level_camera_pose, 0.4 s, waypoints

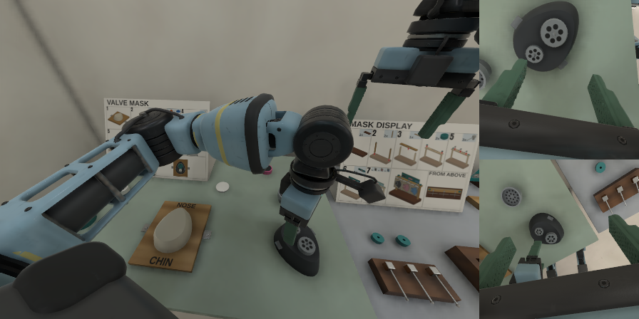R 280 129 286, 1 100 0, 89 -1 -45, 110. L 125 315 193, 5 100 -3, -63 0 -77, 73. Base. Camera 444, 0 60 80, 100 0 0
R570532321501600500589499455110 L531579298505600497437500423073 B500500500

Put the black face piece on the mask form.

L540588297499600500432500427056
